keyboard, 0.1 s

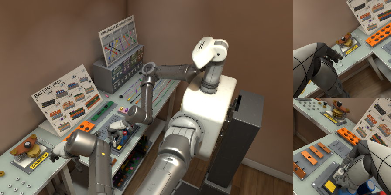R -131 958 797, -4 99 -16, -98 -1 21, 4, tips 16 35 134, 17 64 136, 7 47 72, -11 45 64. L -274 766 522, 0 100 0, 89 0 -46, 104, tips 9 10 133, 25 -112 135, 7 -113 135, -11 -113 131. Base. Camera 1013, 3 62 79, 100 -5 0

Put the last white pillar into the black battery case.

R> x1 index -1 2 1 middle 0 0 -1 ring 0 1 -1
